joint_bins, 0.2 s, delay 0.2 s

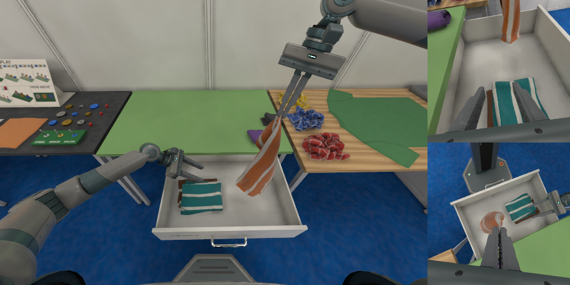R joints 110 47 -90 107 122 -94 -87, 509 -201 1179, -19 21 -96, 51 86 9, 3. L joints 37 41 -59 102 86 -54 -50, 531 65 799, 2 -74 -67, -100 -2 0, 58. Torso joints 744. Base. Head 0 48. Camera 134 0 1468, 67 0 -75, 0 -100 0

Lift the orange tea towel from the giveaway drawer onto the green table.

131 124 127 127 127 123 113 1 128 128 128 128 128 128 128 116 128 128 128 128 128 128
